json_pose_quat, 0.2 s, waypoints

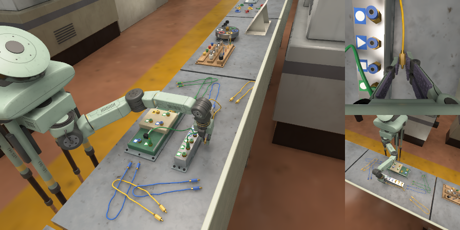R 808 297 49, -1 24 -97, 100 6 1, 15. Base. Camera 1082 -490 893, -38 68 -63, 90 42 -9
{"arm": {"position": [0.808, 0.297, 0.049], "rotation": [0.084, -0.680, -0.724, -0.083], "gripper": 0.015}, "base": [0.000, 0.000, 0.000]}

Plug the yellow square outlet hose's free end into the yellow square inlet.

{"arm": {"position": [0.829, 0.255, 0.057], "rotation": [0.084, -0.721, -0.681, -0.092], "gripper": 0.000}}
